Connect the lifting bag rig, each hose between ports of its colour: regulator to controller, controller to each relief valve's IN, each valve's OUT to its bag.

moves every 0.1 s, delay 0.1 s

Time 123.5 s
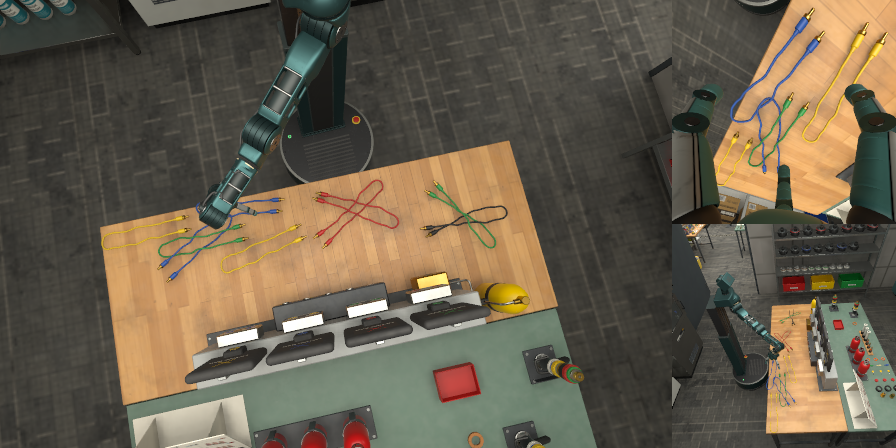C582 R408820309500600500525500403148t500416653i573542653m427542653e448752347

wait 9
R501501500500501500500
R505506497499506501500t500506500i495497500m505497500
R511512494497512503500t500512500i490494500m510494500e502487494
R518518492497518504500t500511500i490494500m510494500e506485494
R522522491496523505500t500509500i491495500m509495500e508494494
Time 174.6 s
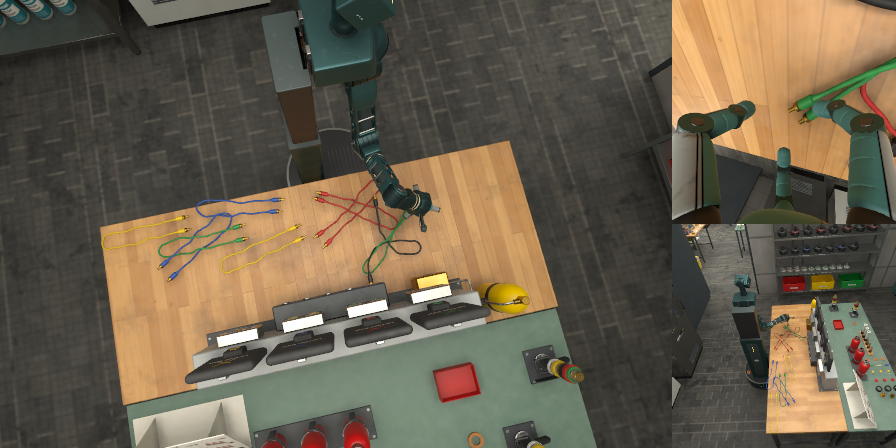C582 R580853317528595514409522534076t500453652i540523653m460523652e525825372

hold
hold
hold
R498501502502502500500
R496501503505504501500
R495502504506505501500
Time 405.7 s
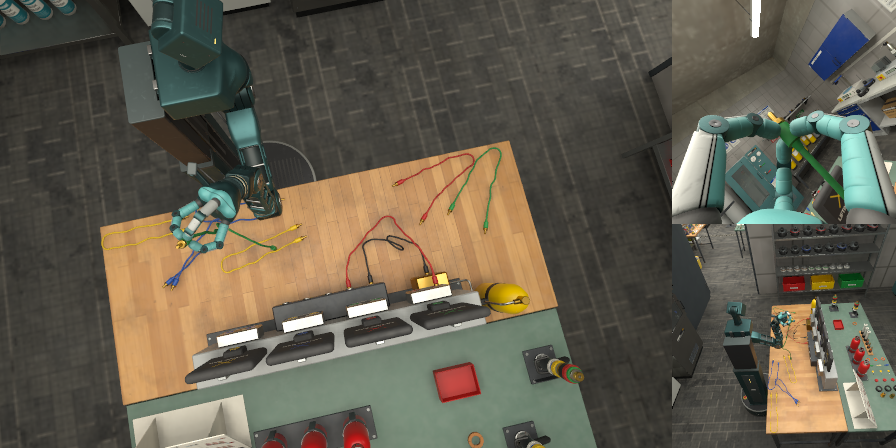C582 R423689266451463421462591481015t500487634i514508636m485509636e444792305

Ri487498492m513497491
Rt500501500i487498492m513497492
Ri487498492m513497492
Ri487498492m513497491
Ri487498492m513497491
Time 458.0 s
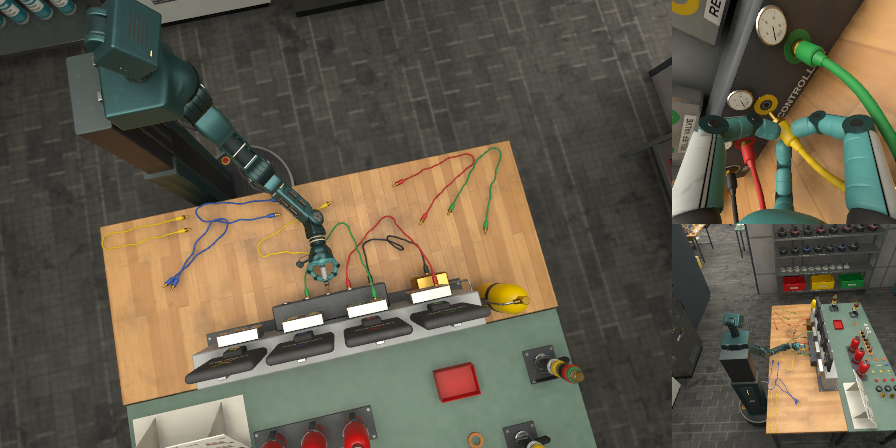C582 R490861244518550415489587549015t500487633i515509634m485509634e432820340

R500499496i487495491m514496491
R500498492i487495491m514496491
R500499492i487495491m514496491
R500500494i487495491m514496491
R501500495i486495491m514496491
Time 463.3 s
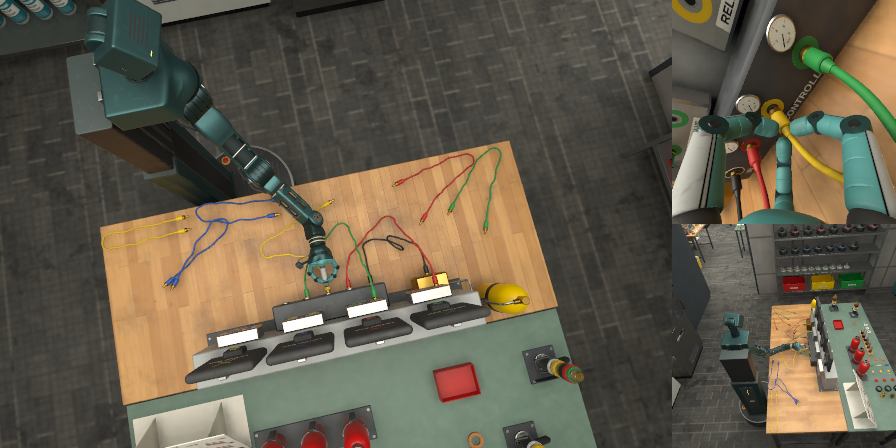C582 R490859242519547414490588546014t500485636i514508636m487507637e432820339

Rt500504500i496498500m505497500
Rt500504500i496497500m505497500
Rt500499500i495497500m501500499
Rt500501499i498499498m503499498
Rt500504497i494496495m507496495
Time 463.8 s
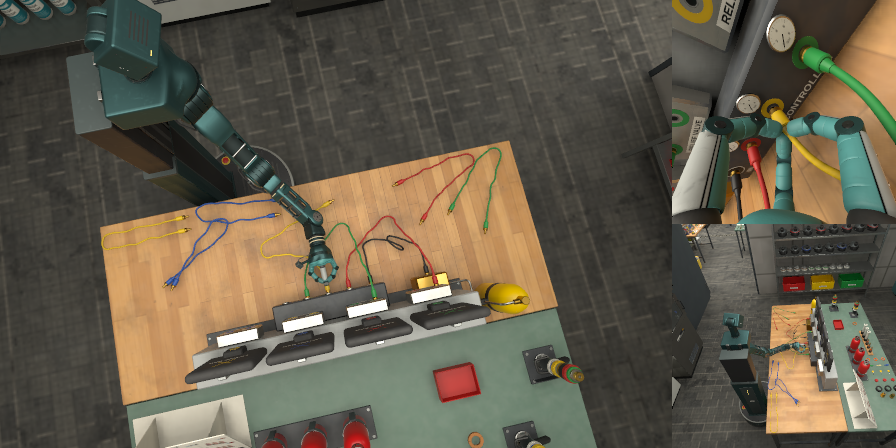C582 R490859243519547414490588546007t500489637i511506638m491505638e432820340

hold
R501500497
R501500494
R501501491
R502502488
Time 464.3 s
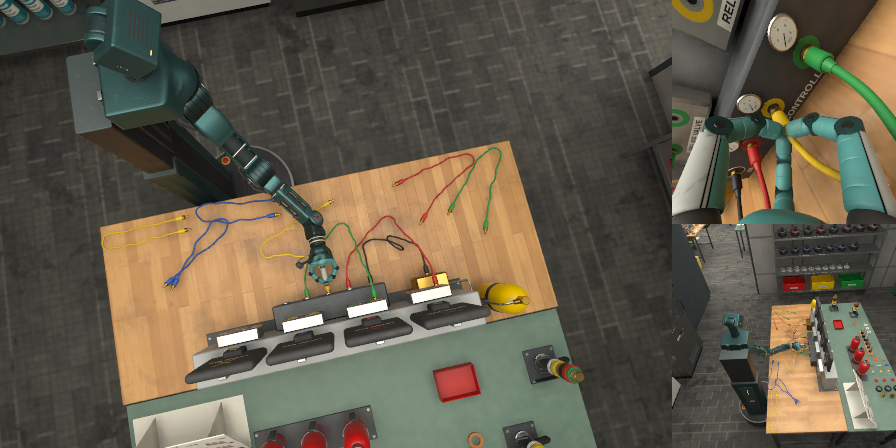C582 R491859242519547414490588546005t500490636i511506637m491505637e433819339

R502502486
R502502485
R501502484
hold
hold
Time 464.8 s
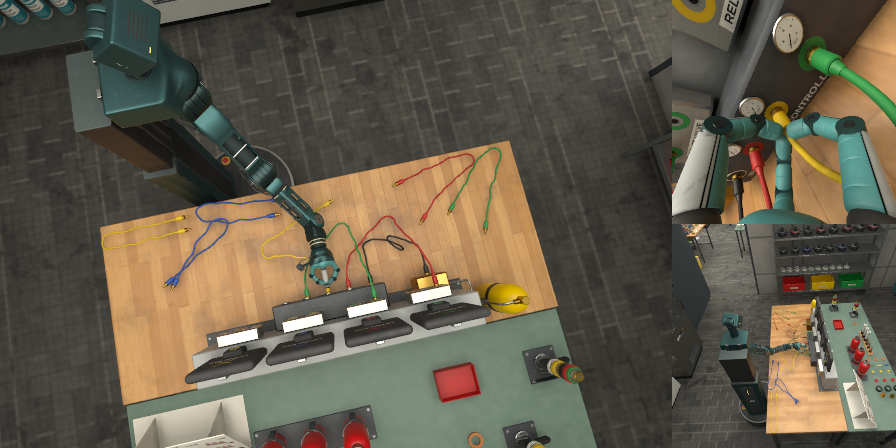C582 R491859240520546414490589545005t500490634i511506635m491505635e435816336

R501502494
R501500499500500500500
R501500501
R500501501
R500501500
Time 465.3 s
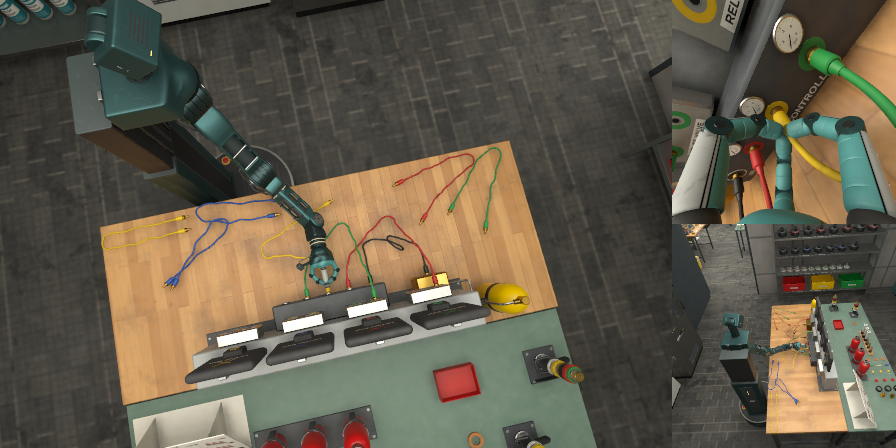C582 R491859241519546413490589545005t500490636i511506636m492505636e434818338

hold
R501501499
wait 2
Rt500502499i496498497m504498497
Rt500495500i502501499m497502499
R501501499t500487501i509505500m489506500
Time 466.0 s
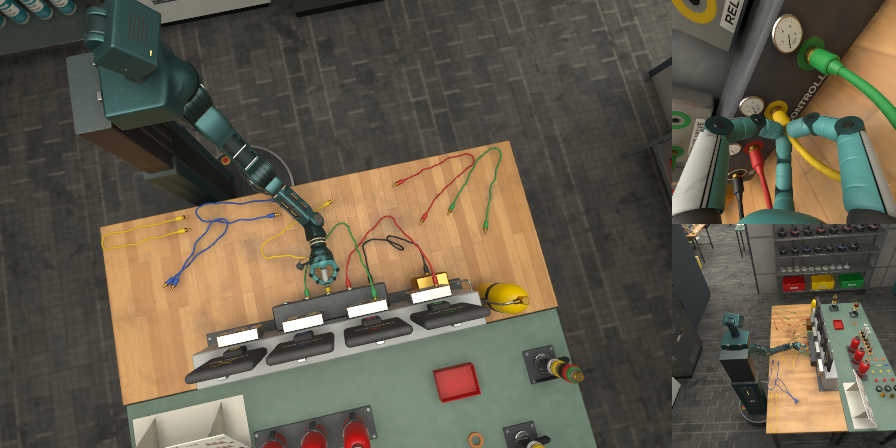C582 R491859241519546413490589545005t500490636i511506637m492505637e434818338

Rt500485502i511506500m487508500
R500500500t500489500i511506500m488507500
Ri506503500m494504500
Rt500499499i502501500
hold
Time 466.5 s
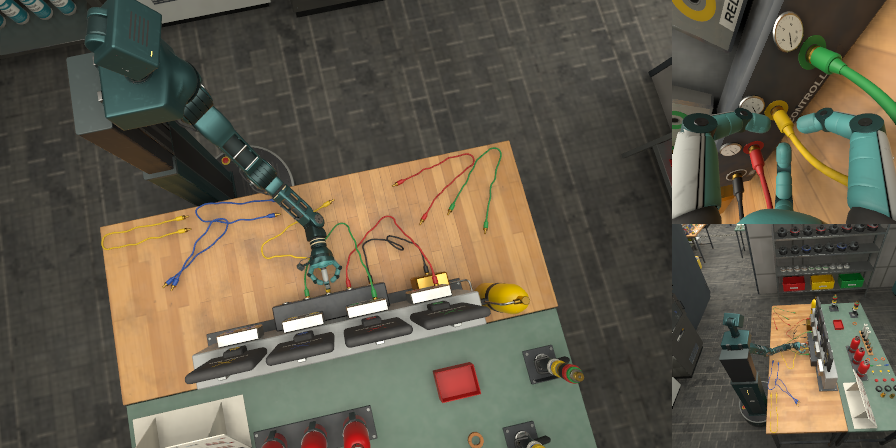C582 R491859241520546414490589545034t500474637i522513636m478513636e434818338

hold
hold
R499499502
R498497504
R496492512
R493484524
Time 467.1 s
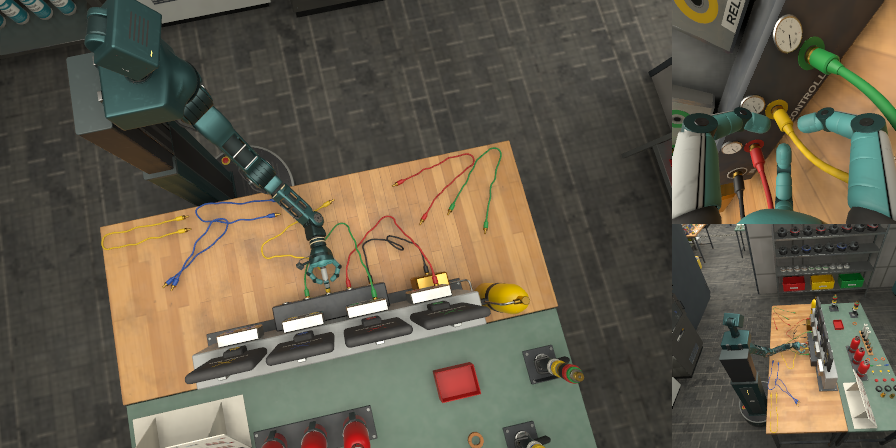C582 R491858242520546414490589545035t500474636i522513636m478513636e433819339

R493480533500496501500
R494480536500489502500
R496484534501483503500
R499491531501477504500
R500496529501473505500
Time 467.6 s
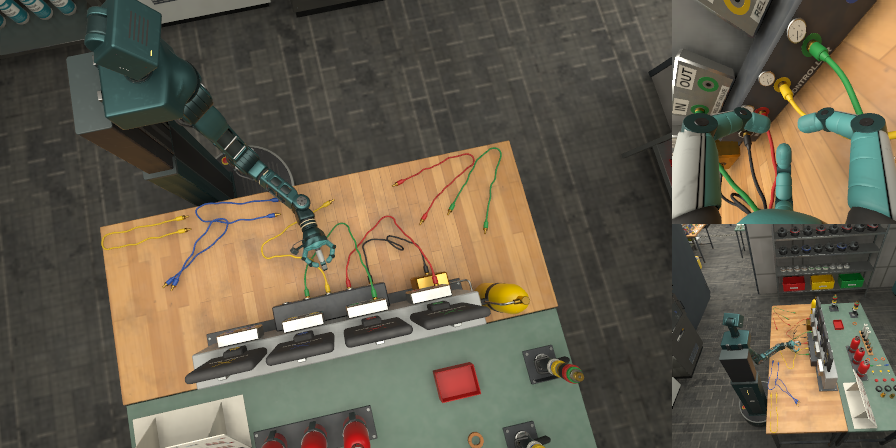C582 R488849260534549420478587544035t500474636i522513636m478513636e416830354

R500499528501473506500
R501499529502473506500
R501500530503473506500
R501500530504474506500
R501500529504473506500
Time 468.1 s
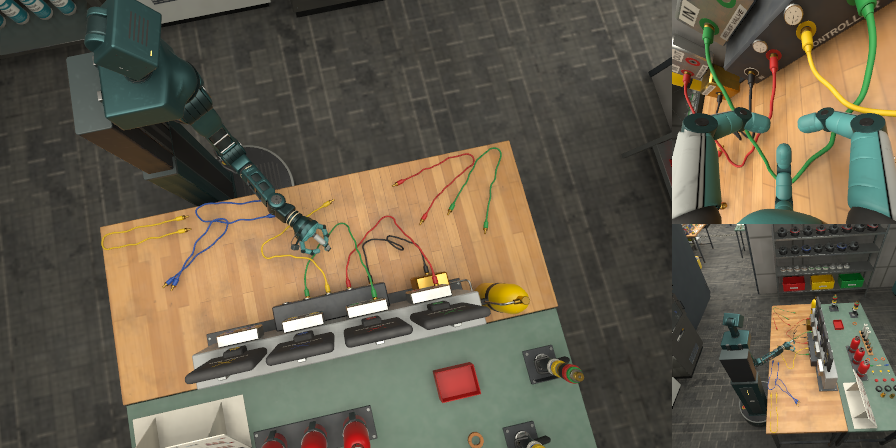C582 R489849277562557446449582528035t500474636i522513636m478513636e403834363

R499501530504473507500
R498501532503472507500
R497502532503472507500
R497503532503472507500
R497506532503472508500
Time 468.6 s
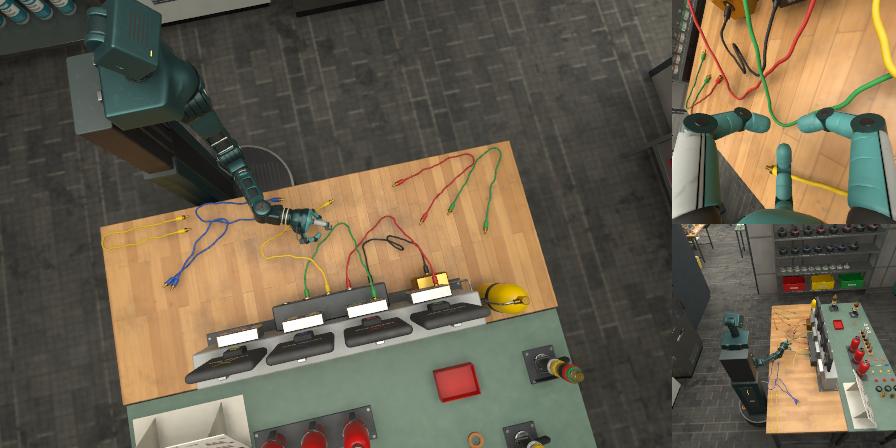C582 R488850295572568484432573501035t500474636i522513636m478513636e402833361

R497510531503472509500
R496513530503472509500
R496515530503472509500
R497514526503476507500
R497510519502481505500
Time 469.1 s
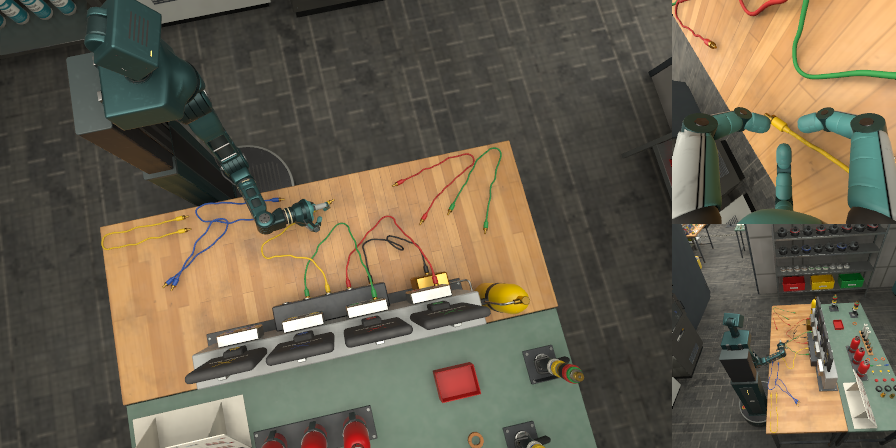C582 R485857312558578522429562468035t500474636i522513636m478513636e406831352

R497506512502487504500
hold
hold
hold
R507510506500499500500
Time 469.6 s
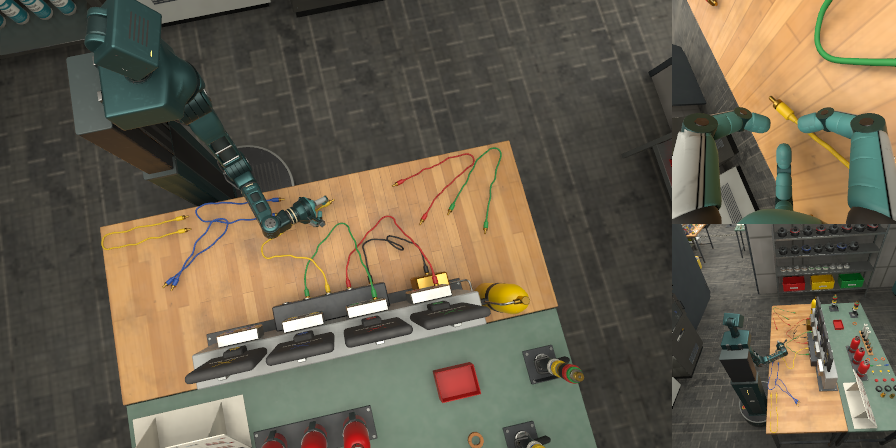C582 R484859317551580532432560458035t500474636i522513636m478513636e410830348

R513521512500498499500
R513523513500497499500
R511519511
R508512507499498500500
R504508504
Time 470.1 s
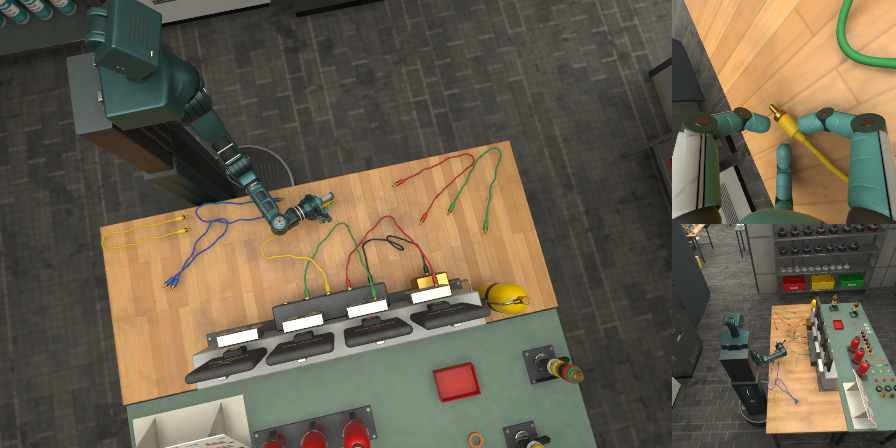C582 R490869322550580534434560456035t500474636i522513636m478513636e411830349

R502503502
hold
hold
hold
R500502501
Rt500505500i497498500m503498500
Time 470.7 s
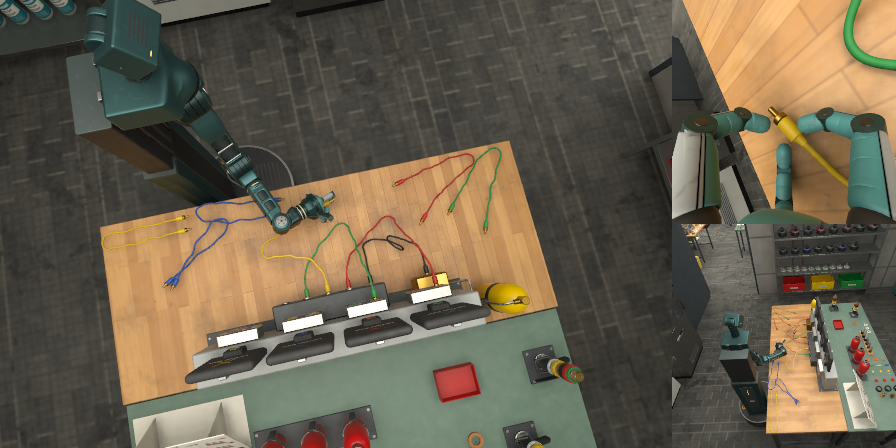C582 R491869323550580534434560455035t500474636i522513636m478513636e412830349

R502502499t500510500i492495500m508496500
R503503498t500501500i499499500m501499500
Rt500502499i497498498m503498498
R501503500t500504497i494497496m506497496
R500504500t500507497i493496496m507496496
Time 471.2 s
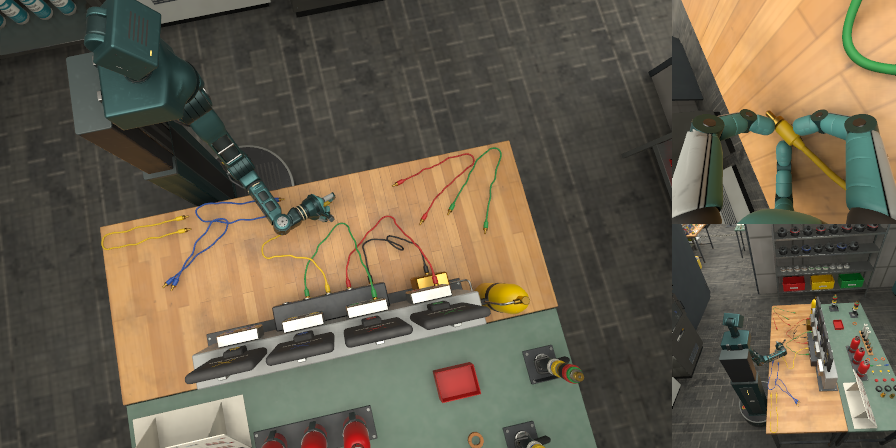C582 R491870322550580534434560455025t500479636i518510636m482510635e412830348

hold
hold
R500502500
R500499500
R500494500m506497497
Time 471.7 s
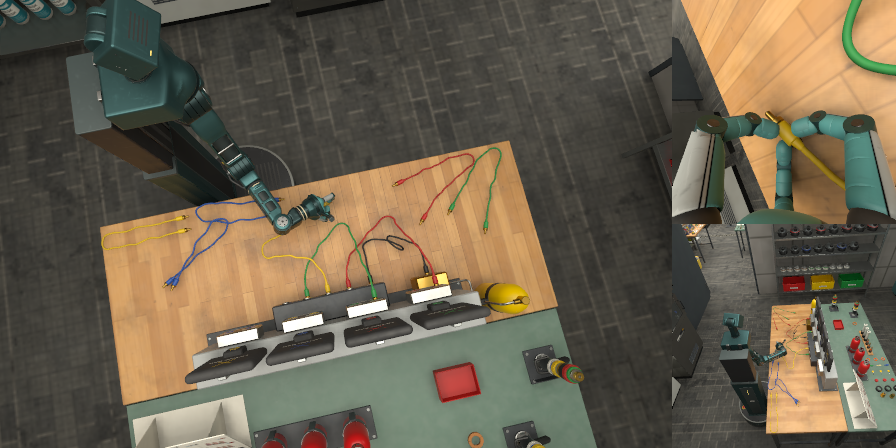C582 R491870322550580534434560455017t500485633i516509635m484509634e412830348

R500488500
R499486500i494497497
R499488500t500500501
R500488500
R500486500i494497496
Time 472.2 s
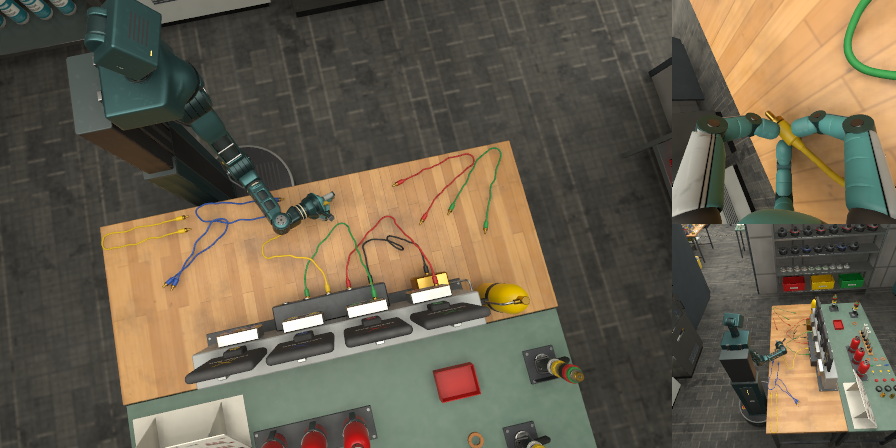C582 R491864322550580534434560455017t500486634i516509635m484509635e412830348

R500487500i494497496
R500492500i494497496
Ri494497496
Rt500499500i494497496m506497496
Ri494497496m506497496
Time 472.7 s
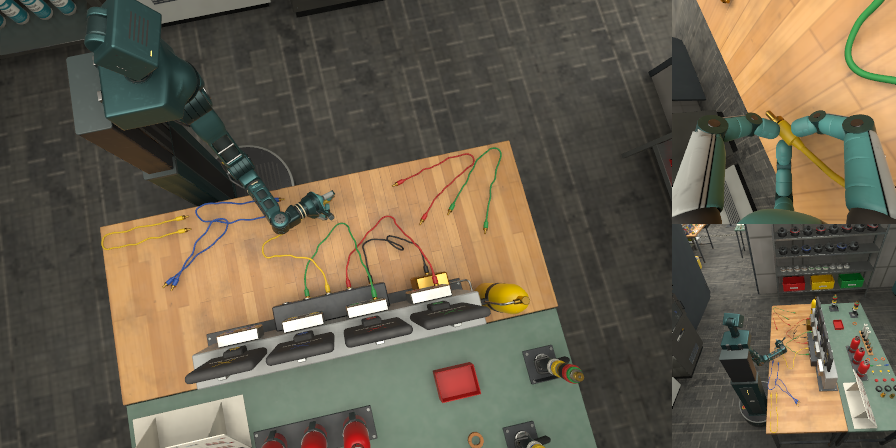C582 R491860322550580534434560455017t500486634i516509635m484509635e412830348

R501499500501502499500t500501499i491496494m509496495
R505496498501508499500t500504498i488494492m512494492
R510492496502515498500i488494492m512494492
R515484493502521495500i488494491m512494491
R517477489502525492500t500501500i488494491m512494491
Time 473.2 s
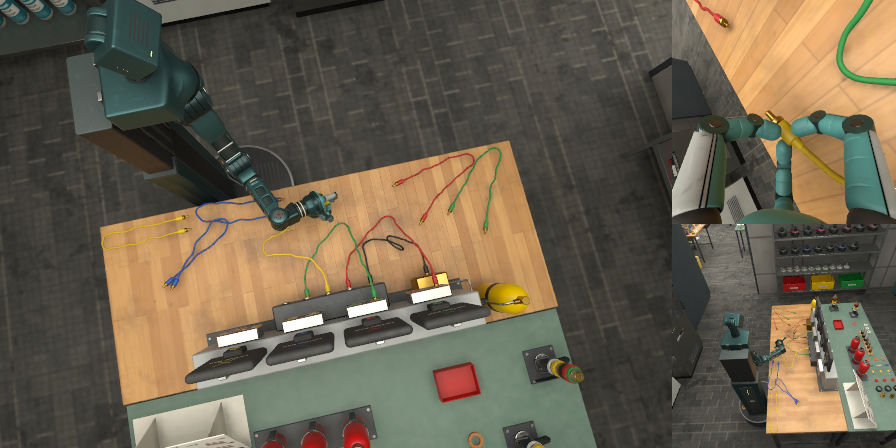C582 R495857321557578527429563467015t500488632i516509635m484509635e411831351

R517471485502526488500i487494490m513494491
R515467481501526486500i487494491m513494491
R513465477500525484500i487494491m513494491
R512463472499524483500i487494490m513494491
R510463468497524483500t500500501i487494490m513495491
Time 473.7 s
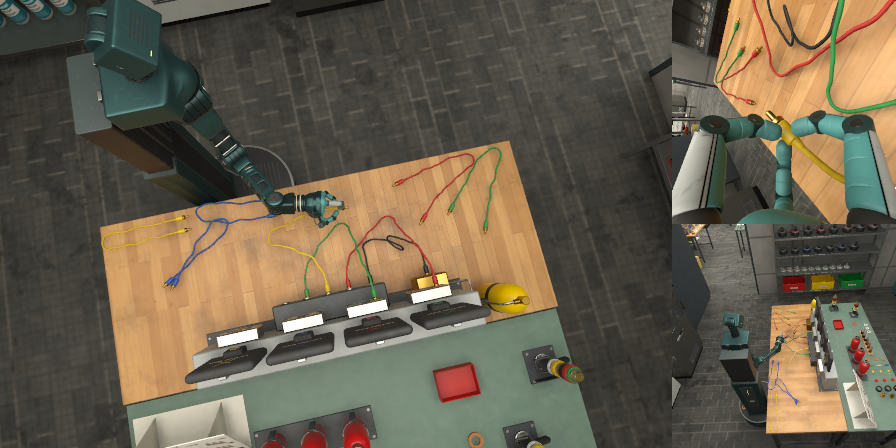C582 R504839310580561497439580501015t500488632i516509635m484509635e405833360

R507463464496524484500i487495490m513495491
R504465460495524485500i487495490m513495490
R501468460494524486500i487495490m513495491
R497477466496521490500i487495490m513495490
R495485472497517494500i486495490m514495490
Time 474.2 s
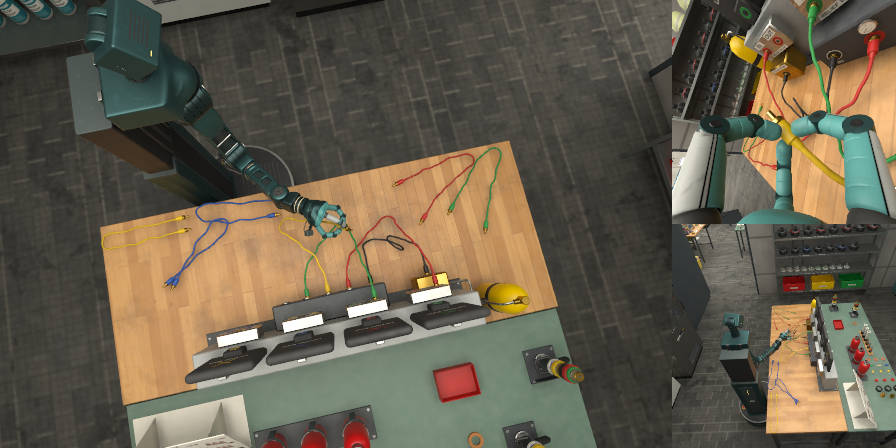C582 R507820289583535456468593515015t500488633i516509635m484509635e406833361

R495486474497516495500i486495490m514495490
R495490478499513496500t500499501i486495489m514495490
R495495485500509498500i486495489m514495490
R497499491500505500500i486495489m514496490
Ri486495490m514496490
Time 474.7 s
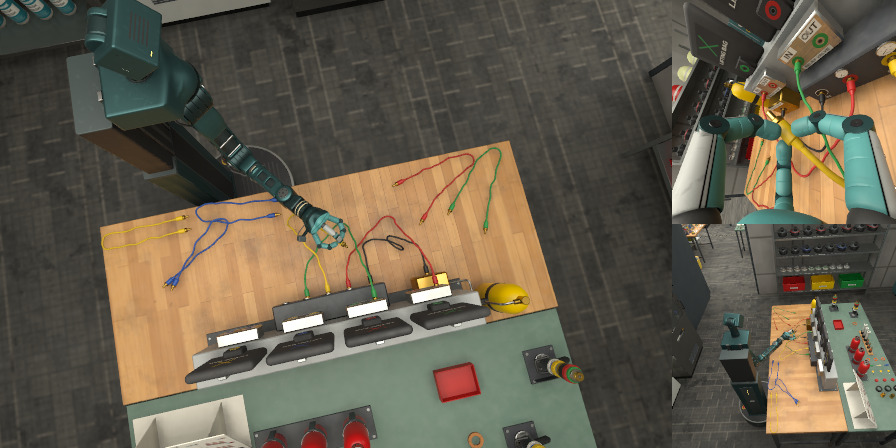C582 R504815276572530438478595520016t500487633i516509635m484509635e410832358

Ri486496490m514496490
Ri486496490m514496490
Rt500500502i486496490m514496490
Ri486496490m514496490
Ri486496489m514496489
Ri486496490m514496490
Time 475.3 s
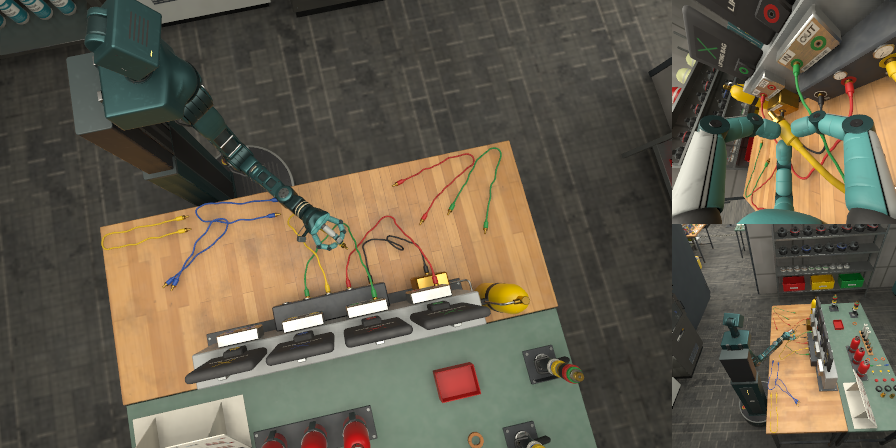C582 R504815276572530437478595520016t500487634i515509635m485509635e410832358

Ri486496490m514496490
Rt500500499i486496490m514496490
Ri486496490m514496490
Ri486496490m514496490
Ri486496490m514496490
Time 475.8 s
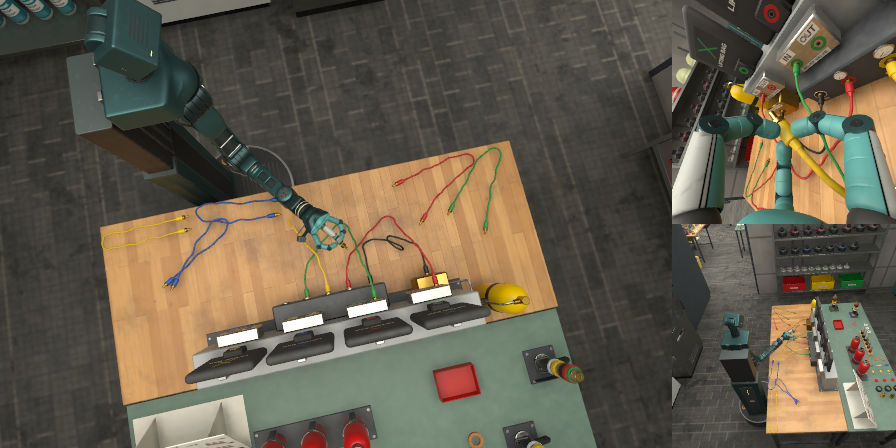C582 R504815276572530437478595520016t500486634i515509634m485509634e410832358

Rt500500501i486496491m514496491
R499500500i486496491m514496491
Ri486496491m514496491
Rt500501500i486496491m514496491
Ri486496491m514496491
Ri486496490m514496490
Ri486496490m514496490
R500501498i486496490m514496490
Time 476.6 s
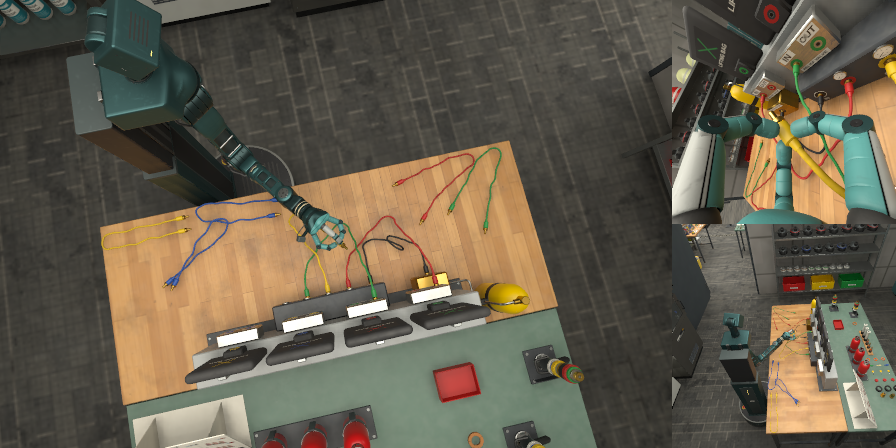C582 R503815276572530437478595520016t500485635i515509634m485509634e410832358

R499505490502503501500i486496491m514496491
R497510479503507501500i486496491m514496491
R492514466504512502500i486496491m514496491
R487518457505515503500i486496490m514496490
R483520455506516503500i486496490m514496490
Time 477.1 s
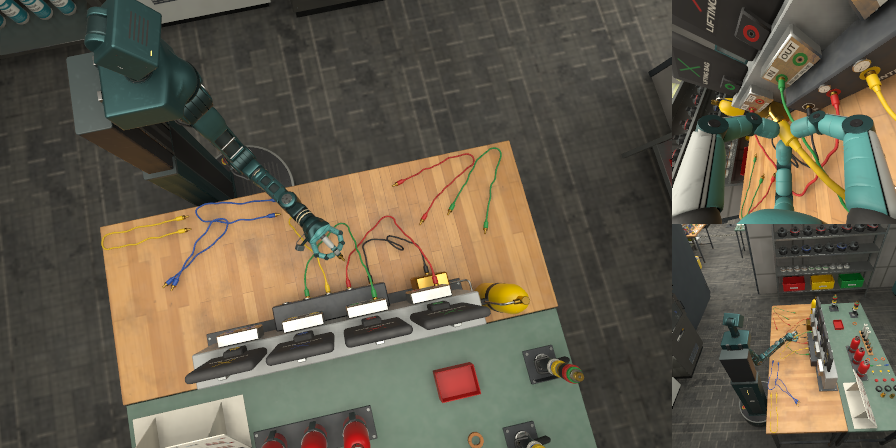C582 R501820265563535430478594527016t500485635i515509634m485509634e413831355

R481519456505516503500i486496491m514496491
R478518457505517503500i486496491m514496490
R475517458505517503500i486497491m514496490
R472516460505517504500i486497491m514496490
R471514463504517504500t500502499i486497491m514496490
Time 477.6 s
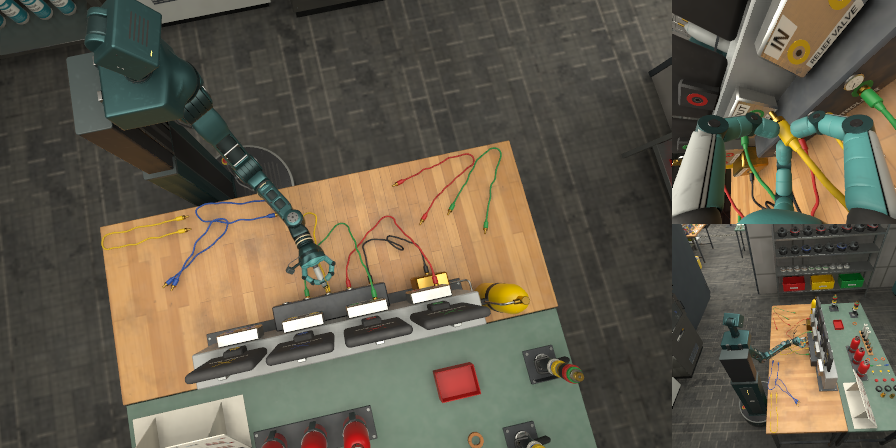C582 R488830240537545418484589542016t500485635i515509634m485509634e420827345

R475511471504514503500i486497491m514496490
R481507480503510502500i486497491m514496490
R490503490501506501500i486497491m514496490
Ri486497491m514496490
Ri486497491m514496491
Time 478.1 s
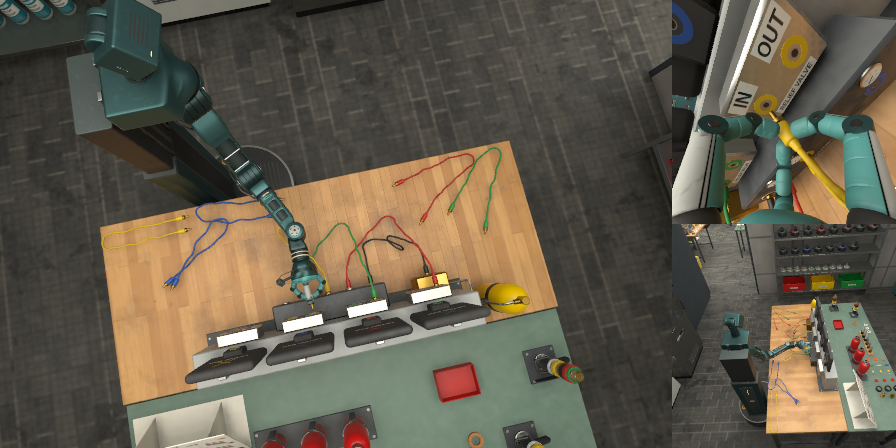C582 R477835228518550415490587549016t500485635i515509634m485509634e423823337

Ri486497491m514496491
R500500500i486497491m514496491
Ri486497491m514496491
Ri486497491m514496491
Ri486497492m514496491
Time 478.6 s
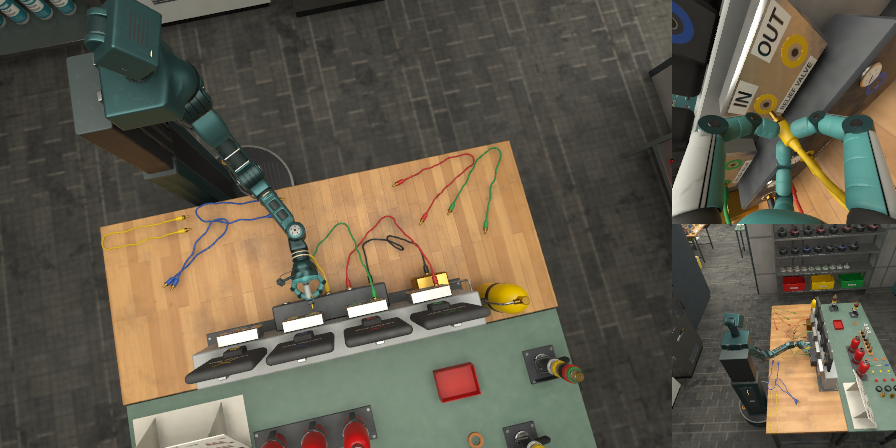C582 R477835228519550415490587549016t500485635i515509634m485509634e423823337

Ri486497492m514496491
Ri486497492m514496491
Ri486497491m514496491
Ri486497491m514496491
Ri486497491m514496491
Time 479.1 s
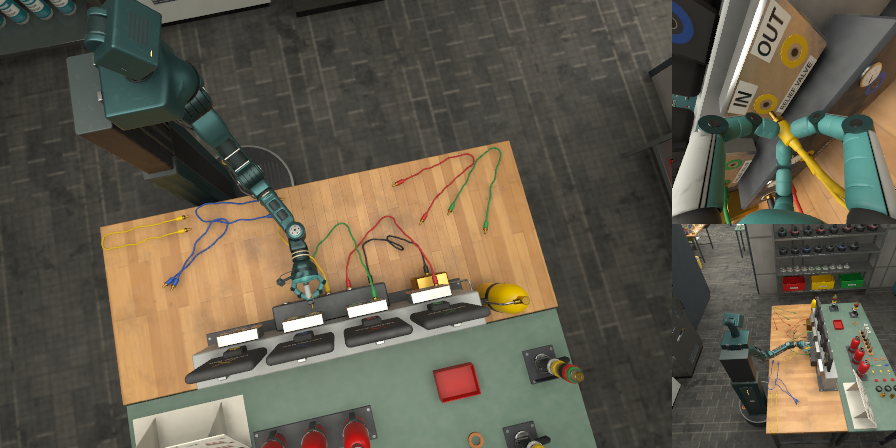C582 R477835229519550415490587549016t500485635i515509634m485509634e423823337

R500499498i486497491m514497491
R500498494i486497491m514497491
R500498491i486497491m514497490
R501499492i486497491m514497490
R501500495i486497492m514497491
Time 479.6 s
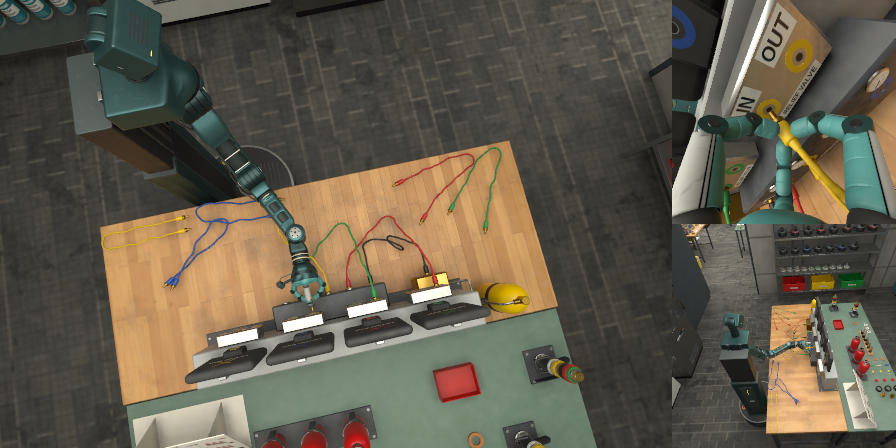C582 R478835226519550415490587549016t500485635i515509634m485509634e424822336

R501500495i486497492m514497491
R501499496i486497492m514497491
R501497497499501501500i486497491m514497491
R501497498498501500500i486497491m514497491
R501496498497500499500i486497491m514497491
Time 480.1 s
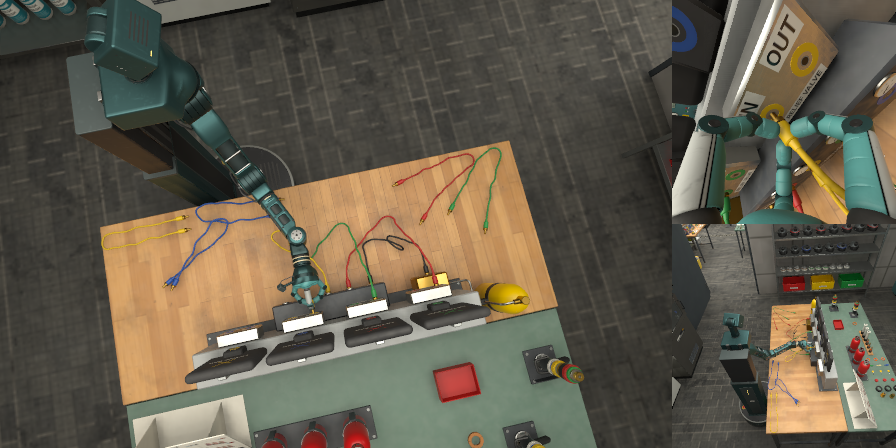C582 R478834224518549415489587548016t500486634i515509634m485509634e425820333

R500496498495500499500i487497492m514497491
R499497498494500499500i487497492m514497491
R500498498494500499500i487497492m514497492
Ri487497492m514497492
Ri487497492m514497492
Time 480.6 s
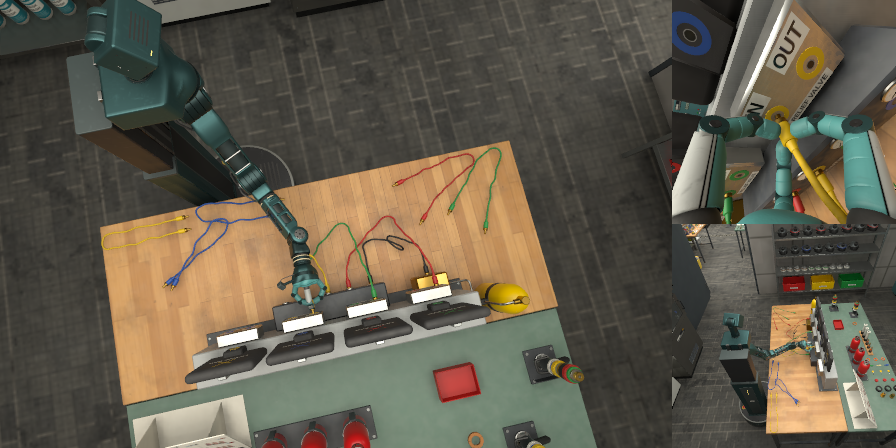C582 R478833223519541411491591540015t500487634i515508634m485508633e425820334

Ri487497492m514497491
Ri487497492m514497491
Ri487497492m514497492
Ri487498492m514497492
Ri487498492m514497492
